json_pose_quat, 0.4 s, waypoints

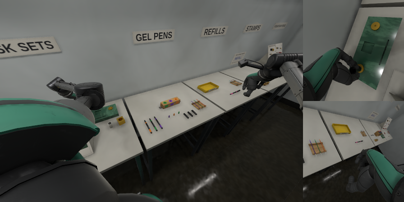R 728 -93 267, 0 -1 -100, 100 9 0, 26, tips 16 19 107, 16 76 108, 6 43 75, -10 40 66, -22 39 60. L 216 755 95, -32 -14 -94, -85 -39 35, 12, tips 16 -29 124, 23 -51 125, 6 -63 126, -10 -41 65, -21 -39 58. Base. Head 35 38. Camera 84 50 580, 63 45 -63, 57 -82 -2
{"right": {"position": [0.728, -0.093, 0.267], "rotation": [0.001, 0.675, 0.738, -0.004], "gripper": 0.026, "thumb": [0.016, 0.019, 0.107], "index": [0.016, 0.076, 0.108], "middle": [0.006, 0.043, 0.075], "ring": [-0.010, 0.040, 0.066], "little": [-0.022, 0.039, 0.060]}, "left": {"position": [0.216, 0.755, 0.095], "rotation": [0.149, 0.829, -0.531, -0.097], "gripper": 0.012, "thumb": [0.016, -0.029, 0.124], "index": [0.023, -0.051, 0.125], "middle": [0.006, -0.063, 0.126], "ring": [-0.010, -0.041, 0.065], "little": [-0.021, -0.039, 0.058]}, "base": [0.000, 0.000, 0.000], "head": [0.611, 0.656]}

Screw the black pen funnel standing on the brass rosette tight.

{"right": {"position": [0.728, -0.092, 0.267], "gripper": 0.027, "thumb": [0.016, 0.018, 0.107], "middle": [0.006, 0.043, 0.074], "little": [-0.021, 0.039, 0.060]}, "left": {"position": [0.216, 0.756, 0.095], "gripper": 0.000, "thumb": [0.016, -0.049, 0.118], "index": [0.021, -0.042, 0.121], "middle": [0.006, -0.055, 0.122], "ring": [-0.010, -0.041, 0.063], "little": [-0.020, -0.039, 0.056]}, "head": [0.611, 0.655]}
